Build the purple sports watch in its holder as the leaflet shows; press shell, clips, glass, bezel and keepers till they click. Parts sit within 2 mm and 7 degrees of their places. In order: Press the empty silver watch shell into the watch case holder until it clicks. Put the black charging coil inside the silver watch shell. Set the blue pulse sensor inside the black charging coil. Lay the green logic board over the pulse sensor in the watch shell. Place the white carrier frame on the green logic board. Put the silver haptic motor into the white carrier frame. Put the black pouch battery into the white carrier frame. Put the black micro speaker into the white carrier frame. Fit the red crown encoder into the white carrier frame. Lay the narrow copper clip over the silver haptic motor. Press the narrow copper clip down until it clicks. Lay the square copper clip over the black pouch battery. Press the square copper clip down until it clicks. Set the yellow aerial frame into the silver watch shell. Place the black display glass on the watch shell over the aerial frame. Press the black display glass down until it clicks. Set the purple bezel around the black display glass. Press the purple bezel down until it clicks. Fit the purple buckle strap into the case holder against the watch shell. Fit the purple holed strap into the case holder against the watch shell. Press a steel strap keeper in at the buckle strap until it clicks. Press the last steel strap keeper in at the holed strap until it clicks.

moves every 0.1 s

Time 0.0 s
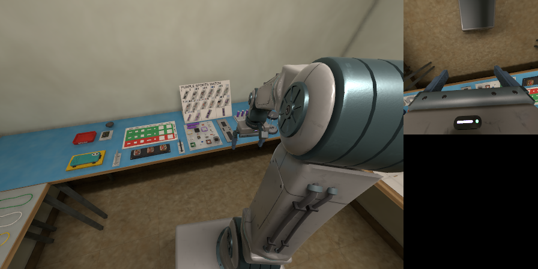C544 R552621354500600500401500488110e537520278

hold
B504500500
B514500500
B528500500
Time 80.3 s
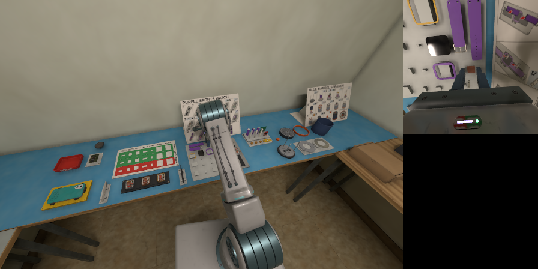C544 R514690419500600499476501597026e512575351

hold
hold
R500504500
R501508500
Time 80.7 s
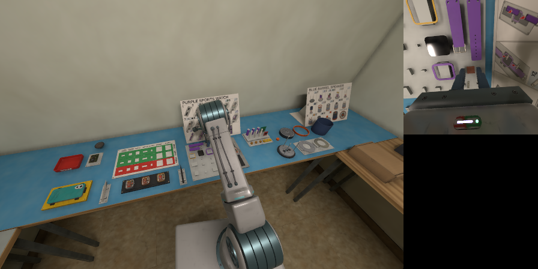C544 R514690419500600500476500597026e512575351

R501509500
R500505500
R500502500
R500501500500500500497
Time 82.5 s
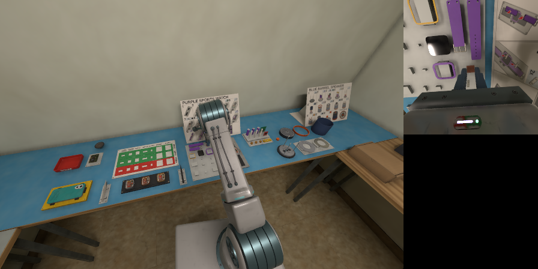C544 R514689419500600500476500597027e512575351

hold
R500501500
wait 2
R500505500
R501509499
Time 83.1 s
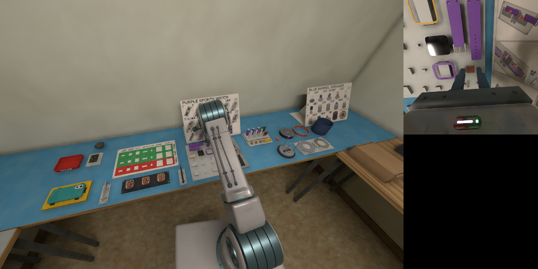C544 R514690419500600500476500597027e512575351

R501509499
R500505500
R500502500
hold
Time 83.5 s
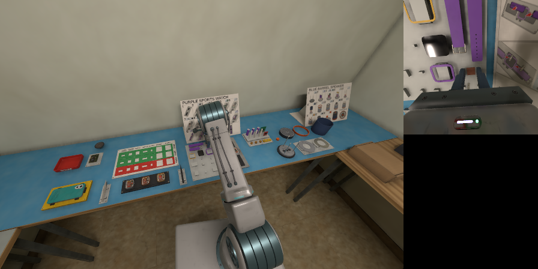C544 R514693419500600500476500597027e512577352

R500501500501500500497
hold
R500501501500500500497
hold
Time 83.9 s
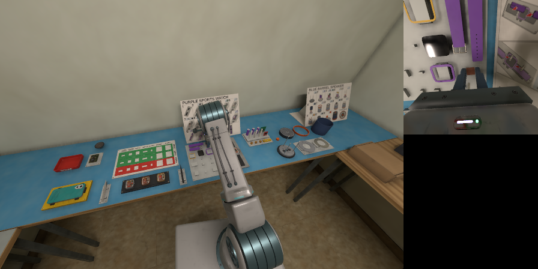C544 R514693419500600500476500597021e512577352

R500501500500500500497
hold
hold
hold
R500494500
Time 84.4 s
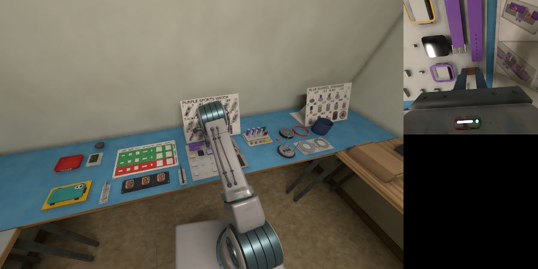C544 R514693419500600500476500597020e512577352

R500489500
R501489500
hold
hold
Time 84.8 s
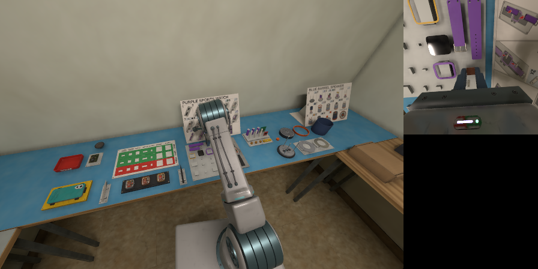C544 R514689419500600500476500597020e512575351

hold
R515498495
R532496490
R545495487
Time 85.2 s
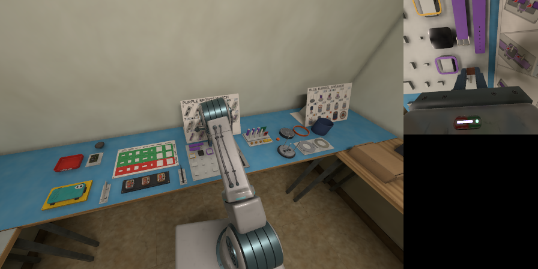C544 R518689418501600500476500597020e515572350

R548495486
R549495485
R550495485
R550497485
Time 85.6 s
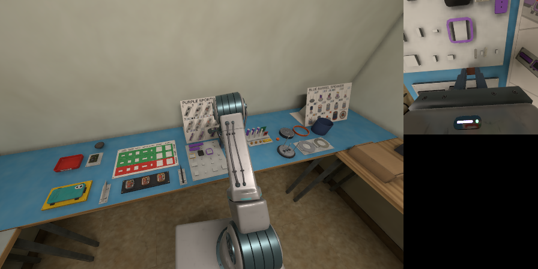C544 R537687412500600500476500597020e526566349

R549499486
R542500487
R532501490
R517502495
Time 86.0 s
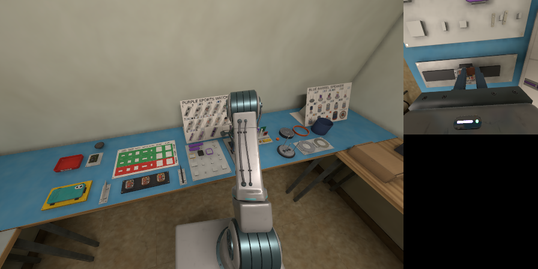C544 R557686406500600500476500597020e536564348

R506504498
hold
R500502500
hold
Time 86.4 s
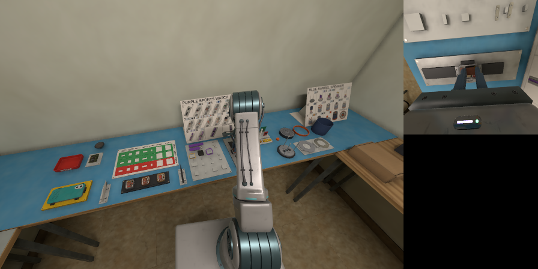C544 R559688405500600500476500597020e537564348

hold
hold
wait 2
R500500500500500500504
hold
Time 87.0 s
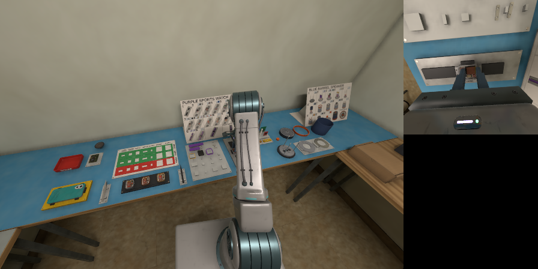C544 R559688405500600500476500597024e537565348

R500498500
R500496500
R500495500
hold
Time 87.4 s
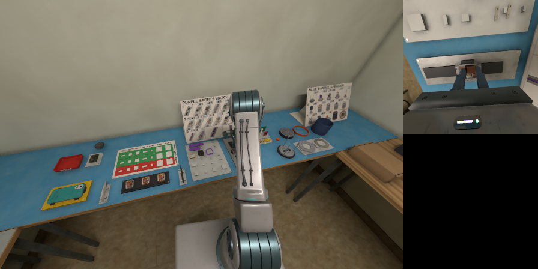C544 R559686405500600500476500597024e537564348

hold
hold
R500502500500500500484
R500503500
R500503500
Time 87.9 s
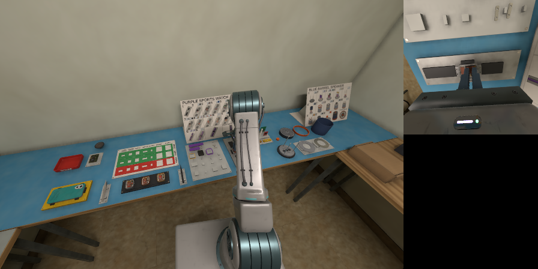C544 R559687405500600500476500597006e537564348

hold
R500502499
R499503500
R499504500
